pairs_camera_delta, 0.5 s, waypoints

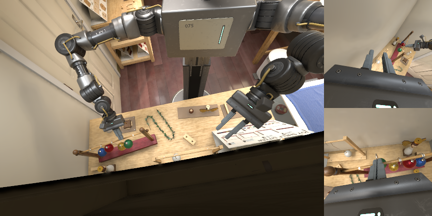R -228 161 842, 30 86 42, -95 32 1, 1. L 196 72 480, -54 73 41, -63 -68 37, 26. Base. Camera 1104, -14 -37 -92

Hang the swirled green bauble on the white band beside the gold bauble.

R: position x=-1 y=-5 z=+32 rotation rx=-0.1 ry=+0.0 rz=+0.0 grip=-1 | L: position x=+0 y=-1 z=+0 | base forward=+0 left=+0 turn_left=+0.0
